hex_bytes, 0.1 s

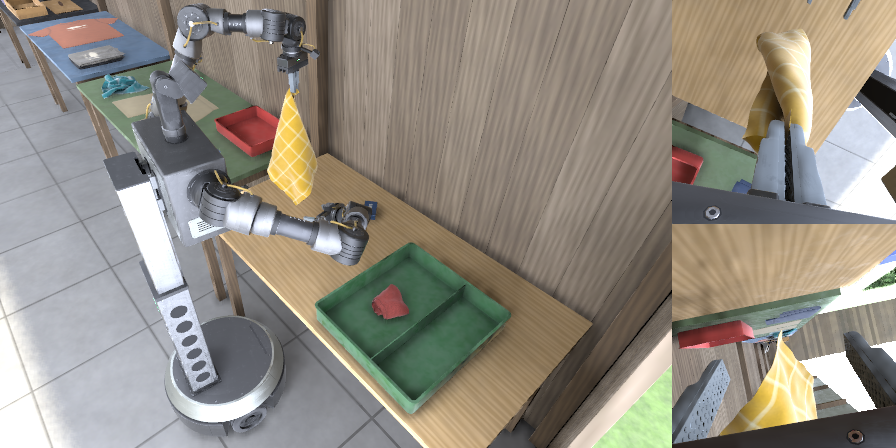R -70 1094 1311, -67 42 61, -67 0 -74, 90. L -141 649 1462, 0 100 0, -57 0 -82, 2. Base. Camera 1252, 1 66 75, 100 -1 0

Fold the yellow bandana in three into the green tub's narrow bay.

7EE7D781E7E27F97D52DA7FC7FD8018008038BFFE6800800800
